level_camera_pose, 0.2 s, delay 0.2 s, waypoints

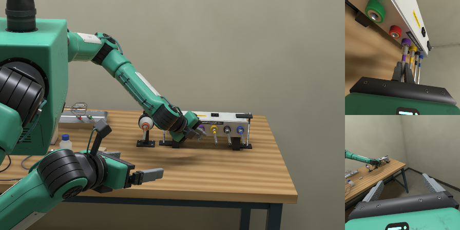R -59 511 1102, 59 25 77, 79 1 -61, 110. L 134 785 1971, 64 52 56, 63 -78 1, 9. Base. Camera 883, 1 34 94, 100 -4 0
R485628526559525577579501439110 L533696743564552556563422501009 B500500500

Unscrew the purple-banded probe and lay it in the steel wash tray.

R485628525559524577579501439110 L533696742575534557540409501001
